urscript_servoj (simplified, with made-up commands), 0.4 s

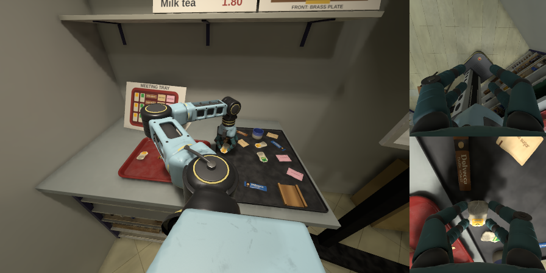R joints 92 43 93 103 89 85 -127, 18 -637 850, 0 0 -100, -95 32 0, 34, tips 19 -24 131, 19 26 131, -19 22 131, -19 -24 131. L joints 27 116 13 133 -44 100 0, 265 288 1070, 0 1 -100, 71 -70 0, 40, tips 19 28 131, 19 -28 131, -19 -28 131, -19 28 131. Torso joints 601. Base. Head -83 37. Camera 62 -87 1316, 10 -79 -60, -99 -12 0
right: servoj([1.6118, 0.7419, 1.6207, 1.8038, 1.5610, 1.4837, -2.2234])
right: rq_move(178)
right: set_thumb([0.019, -0.024, 0.131])
right: set_index([0.019, 0.026, 0.131])
right: set_middle([-0.019, 0.022, 0.131])
right: set_ring([-0.019, -0.024, 0.131])
left: servoj([0.4673, 2.0300, 0.2233, 2.3227, -0.7700, 1.7532, -0.0069])
left: rq_move(165)
left: set_thumb([0.019, 0.028, 0.131])
left: set_index([0.019, -0.028, 0.131])
left: set_middle([-0.019, -0.028, 0.131])
left: set_ring([-0.019, 0.028, 0.131])
set_torso([0.601])
set_base([0.000, 0.000, 0.0000])
set_head([-1.4503, 0.6431])

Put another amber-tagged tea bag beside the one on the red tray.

right: servoj([1.6189, 0.7405, 1.5907, 1.8055, 1.5489, 1.5083, -2.2235])
right: rq_move(184)
right: set_index([0.019, 0.024, 0.131])
right: set_ring([-0.019, -0.023, 0.131])
left: rq_move(164)
left: set_middle([-0.019, -0.028, 0.132])
set_base([0.000, 0.000, 0.0003])
